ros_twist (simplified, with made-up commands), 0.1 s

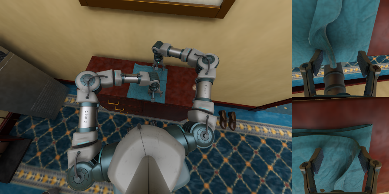R 582 -278 881, -6 -13 -99, -43 -89 14, 70. L 357 -173 886, -7 -13 -99, -44 -89 15, 70. Base. Head -16 68. Camera 93 -20 1578, 36 -10 -93, -28 -96 0

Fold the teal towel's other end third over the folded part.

right_twist: {linear: {x: -0.037, y: 0.017, z: -0.008}, angular: {x: 0.00, y: 0.00, z: 0.00}}
right_gripper: {position: 0.070}
left_twist: {linear: {x: 0.000, y: -0.004, z: -0.022}, angular: {x: 0.00, y: 0.00, z: 0.00}}
left_gripper: {position: 0.070}
cmd_vel: {linear: {x: 0.000, y: 0.000}, angular: {z: 0.00}}
head: {pan: 0.00, tilt: 0.00}
